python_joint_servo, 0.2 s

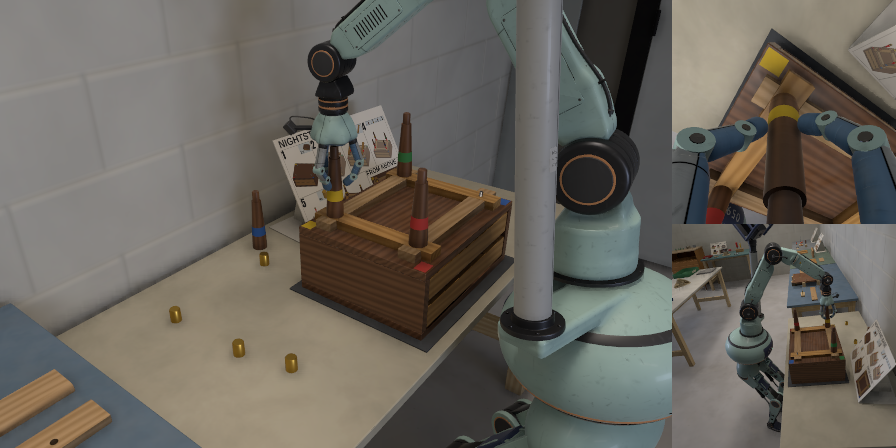R joints -23 20 102 -5 50 96, 430 186 263, 0 -1 -100, 35 -94 1, 34, tips 0 -25 146, 23 9 146, -19 16 146. Torso joints 255. Base. Camera -499 819 752, 73 -50 -47, -57 -82 -1
arm.servo_j([-0.407, 0.345, 1.783, -0.089, 0.876, 1.676])
arm.gripper.move(0.034)
arm.move_thumb(0.000, -0.025, 0.146)
arm.move_index(0.023, 0.009, 0.146)
arm.move_middle(-0.019, 0.016, 0.146)
torso.move(0.255)
base.move(0.000, 0.000, 0.000)

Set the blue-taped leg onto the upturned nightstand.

arm.servo_j([-0.407, 0.344, 1.782, -0.088, 0.879, 1.675])
arm.gripper.move(0.036)
arm.move_thumb(0.000, -0.028, 0.146)
arm.move_index(0.025, 0.014, 0.146)
arm.move_middle(-0.024, 0.015, 0.146)
